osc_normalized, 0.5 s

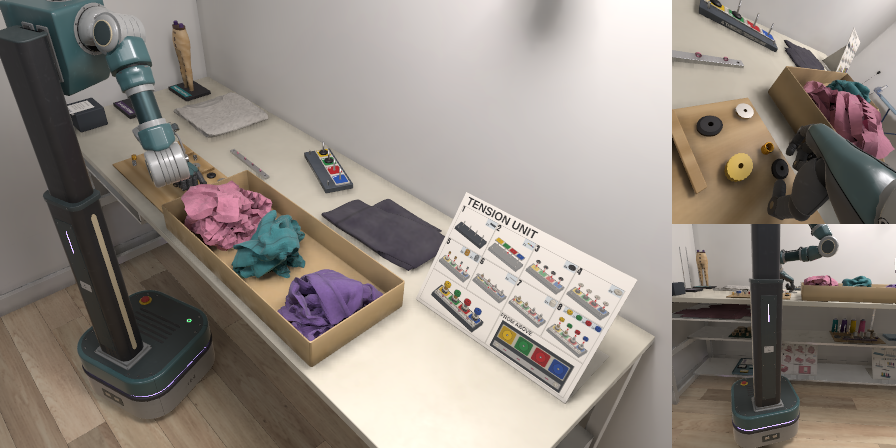R 180 -187 823, -1 -1 -100, 12 -99 0, 23, tips 17 21 106, 17 73 107, 6 44 74, -10 40 66, -21 39 60. Base. Camera -912 -1323 1827, 70 39 -60, 48 -87 0

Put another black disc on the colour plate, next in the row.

[-0.018, -0.031, -0.021, 0.000, 0.000, 0.000, 0.53, 0.000, 0.000, 0.000, 0.000, 0.000, 0.000, 0.000, 0.000, 0.000, 0.000, 0.000, 0.000, 0.000, 0.000, 0.000, 0.000, 0.000, 0.000]
